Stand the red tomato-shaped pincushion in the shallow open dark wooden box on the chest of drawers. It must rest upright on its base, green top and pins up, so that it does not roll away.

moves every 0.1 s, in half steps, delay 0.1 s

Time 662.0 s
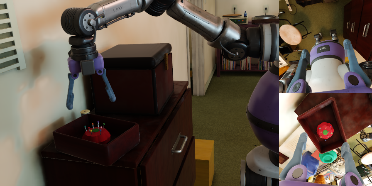C518 R463569443499600505596500528100e515505500 L615538444500600500403500525100e692496425

done
